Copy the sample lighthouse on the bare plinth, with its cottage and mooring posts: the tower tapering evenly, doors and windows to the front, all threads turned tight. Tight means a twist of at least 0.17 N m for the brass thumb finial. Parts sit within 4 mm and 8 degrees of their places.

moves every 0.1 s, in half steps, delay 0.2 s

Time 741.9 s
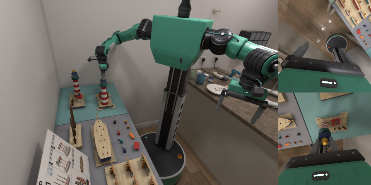C530 R440630521500600500457500590034e459567611 L601586364500600501418500557110e687549392

R502498504500382500500e500500500
R500498503499380501500e499496499
R501498501499380501500e499500499
R501500501501382501500e496500499
R501500501501382501500e497504497
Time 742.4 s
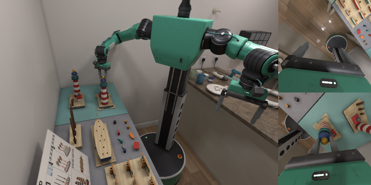C530 R440630521500600500400500506034e459566612 L601586364500600501418500557110e687549392

R500498503500380500500e499500499
R501498501500380500500e497498500
R501498501499382501500e501504499
R501498501499382501500e499498499
R501498501499380501500e501502499
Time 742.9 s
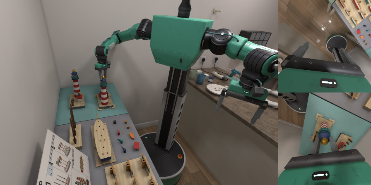C530 R440630521500600500447501415034e459566611 L601586364500600501418500557110e687549392

R500500503501380501500e493492499
R500500503501382501500e497500500
R501498501500382500500
R501498501500394500500
R503498503500416500500
